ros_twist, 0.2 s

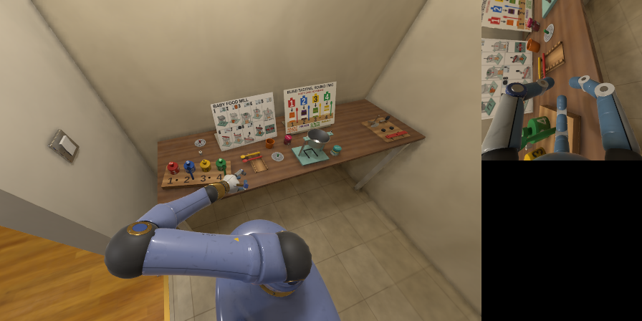R 466 10 87, 52 -68 -52, -33 41 -85, 29, tips 0 -22 147, 20 11 147, -20 12 146. Base. Head -14 50. Camera 15 133 785, 62 -16 -77, -24 -97 0

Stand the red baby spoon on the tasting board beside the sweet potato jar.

twist: {linear: {x: 0.036, y: -0.060, z: 0.007}, angular: {x: 0.75, y: -0.56, z: -0.66}}
gripper: {position: 0.029}
thumb: {thumb_x: 0.000, thumb_y: 0.000, thumb_z: 0.000}
index: {index_x: 0.000, index_y: 0.000, index_z: 0.000}
middle: {middle_x: 0.000, middle_y: 0.000, middle_z: 0.000}
cmd_vel: {linear: {x: 0.000, y: 0.000}, angular: {z: 0.00}}
head: {pan: 0.00, tilt: 0.00}
